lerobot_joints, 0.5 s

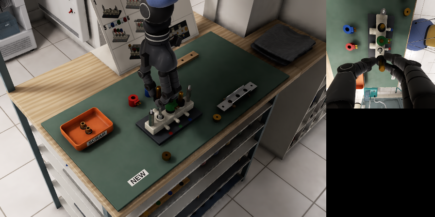R joints 118 15 -113 100 -70 28 -1, 731 33 150, -6 1 -100, -99 9 6, 16, tips 0 -21 176, 15 17 178, -15 17 178. Torso joints 604. Base. Camera 298 534 785, 44 -54 -72, -75 -66 4
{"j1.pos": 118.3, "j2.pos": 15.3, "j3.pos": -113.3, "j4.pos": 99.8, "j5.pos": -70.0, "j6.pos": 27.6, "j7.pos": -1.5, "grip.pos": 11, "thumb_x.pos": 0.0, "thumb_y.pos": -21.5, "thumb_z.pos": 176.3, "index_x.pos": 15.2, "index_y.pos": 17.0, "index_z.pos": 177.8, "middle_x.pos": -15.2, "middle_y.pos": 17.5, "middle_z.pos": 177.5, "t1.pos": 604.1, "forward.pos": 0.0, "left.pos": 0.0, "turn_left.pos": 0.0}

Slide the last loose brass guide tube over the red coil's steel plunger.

{"j1.pos": 118.0, "j2.pos": 16.1, "j3.pos": -113.6, "j4.pos": 100.4, "j5.pos": -69.9, "j6.pos": 27.3, "j7.pos": -1.8, "grip.pos": 1, "thumb_x.pos": 0.0, "thumb_y.pos": -5.4, "thumb_z.pos": 170.3, "index_x.pos": 15.2, "index_y.pos": 5.9, "index_z.pos": 173.7, "middle_x.pos": -15.2, "middle_y.pos": 6.5, "middle_z.pos": 173.6, "t1.pos": 604.1, "forward.pos": 0.0, "left.pos": -0.1, "turn_left.pos": 0.0}
